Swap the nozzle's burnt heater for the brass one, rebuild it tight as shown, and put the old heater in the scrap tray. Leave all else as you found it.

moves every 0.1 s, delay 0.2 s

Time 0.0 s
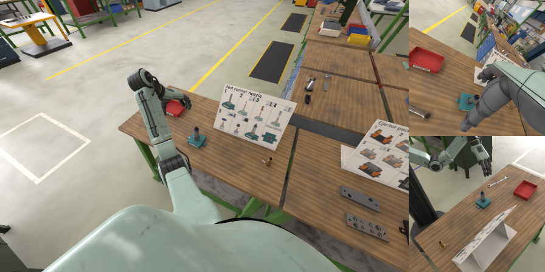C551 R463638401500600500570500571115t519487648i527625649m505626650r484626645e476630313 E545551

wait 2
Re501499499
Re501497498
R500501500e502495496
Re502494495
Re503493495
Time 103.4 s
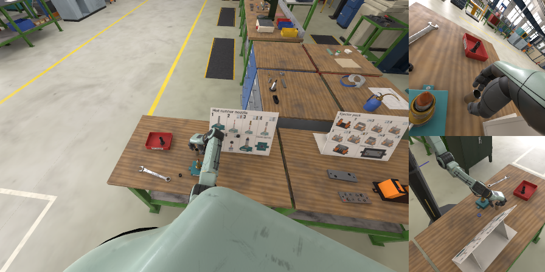C552 R490722391500600500421500562044t519524648i531587650m508588650r487548579e502653293 E438552

Rt500501501i500498500m500498500
Rt500504501i500495500m500495500
Rt500505500i500495500m500495500
Rt500506500i500495500m500495500
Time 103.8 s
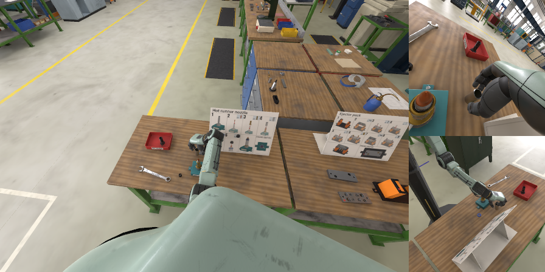C552 R490723391500600500421500562042t519525649i531586650m508587650r487548579e502653293 E438552

Rt500505500i500495500m500495500
Rt500504500i500495500m500495500
Rt500505500i500495500m500495500
Rt500505500i500495500m500495500
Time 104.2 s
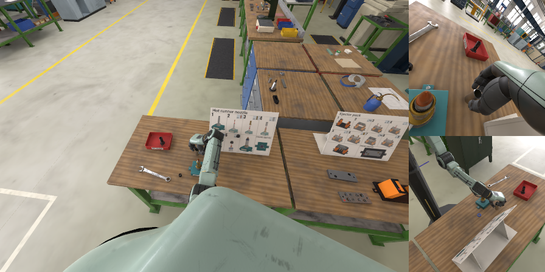C552 R490723391500600500421500562029t519531649i531580650m508580650r487548579e502653293 E438552

Rt500505500i500495500m500495500
Rt500500499i500497500m500499500
Rt501506498i499497499m500497498r500500499
Rt501513496i499496498m500495497r500500497
Rt502518496i499494498m500493497r500500496
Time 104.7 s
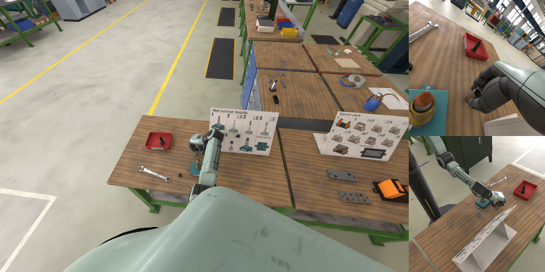C552 R490722391500600500421500562021t519534649i531575650m508575651r487548579e502653293 E438552

Rt501516496
Ri499493498r500500497
Rr500500497
Rr500500497
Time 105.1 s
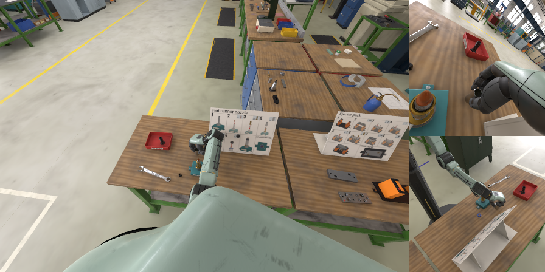C552 R490723391500600500421500562019t520537648i531575650m509575650r487548576e502653293 E438552

R500499500r500501497
R500494499r500501497
R500487499
R500477500r500501497
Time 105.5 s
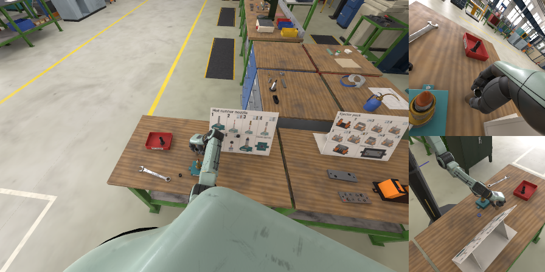C552 R490722391500600500421500562019t520537648i531575650m509575650r487549572e502653293 E438552

R500467500
R500459500
R500455499r500502499
R501455493499500500500
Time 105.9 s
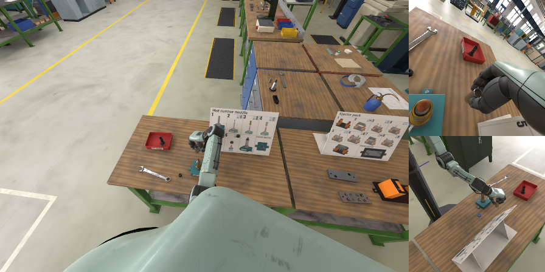C552 R490715391500600501421499562019t520537648i531575650m509575650r487550569e501654292 E438552

R502459484
R504468470
R505476458
R506480453
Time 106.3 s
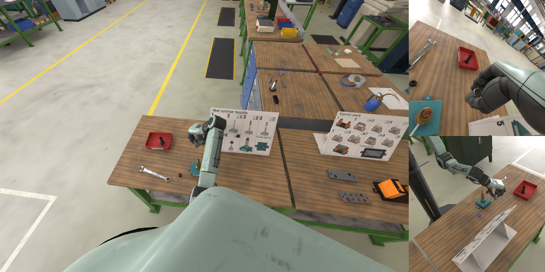C552 R490693388500600501421500562019t520537648i531575650m509575650r487552568e502655290 E438552

R505482454
R504488464
R503493476
R502496488
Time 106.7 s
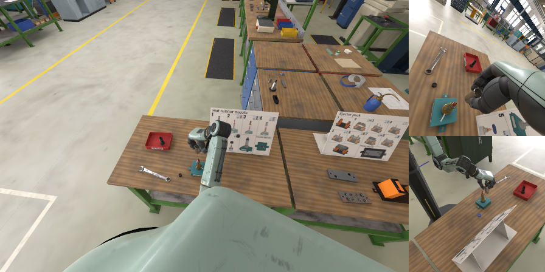C552 R492683369500600501421499562019t520537648i531575650m509575650r487552568e501661277 E438552

R501498496
R500500499
hold
hold
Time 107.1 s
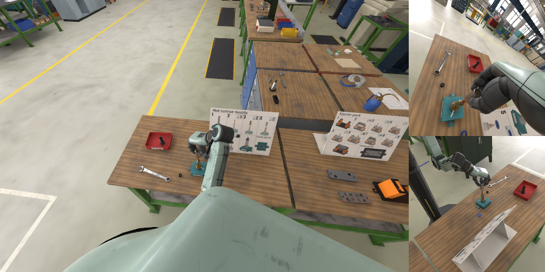C552 R493681362500600501421500562019t520537648i531575650m509575650r487552568e501663273 E438552

hold
hold
R500510500
R500520500
R500524499
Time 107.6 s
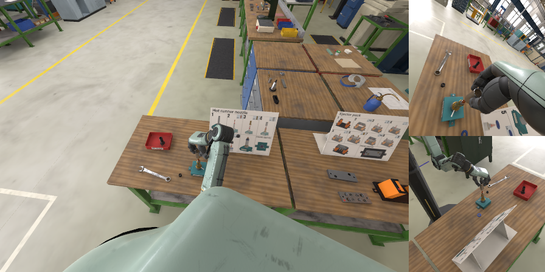C552 R493681362500600500421500562019t520537648i531575650m509575650r487552568e501663273 E438552

R500523499
R500520499
R500516500
R500518500
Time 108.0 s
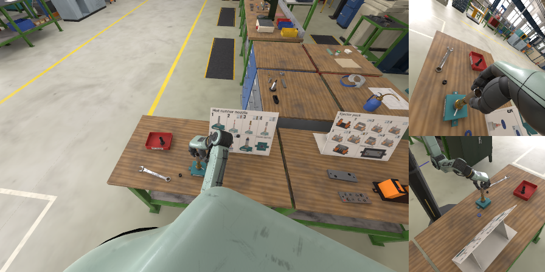C552 R493691362500600500421500562019t520537648i531575650m509575650r487552568e500664270 E438552

R500522500
R500524500
R500523499
R500518499
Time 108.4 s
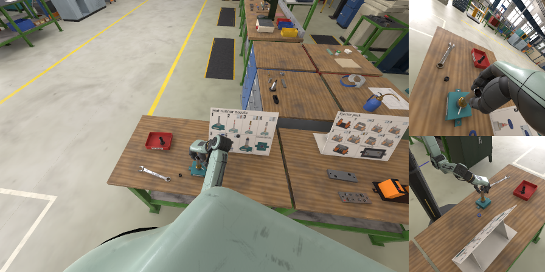C552 R493699362500600500421500562019t520537648i531575650m509575650r487552568e499665267 E438552

R500511500
R500505500
hold
hold
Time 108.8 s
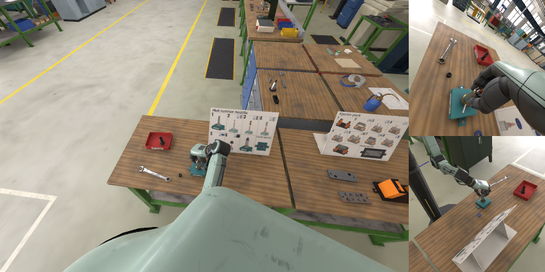C552 R493708362500600500421500562019t520537648i531575650m509575650r487552568e499666265 E438552

Rt500510497i499495498m499494498
Rt500504499i500498499m500498499
Rt500499500i500501500m500501500
R500499500
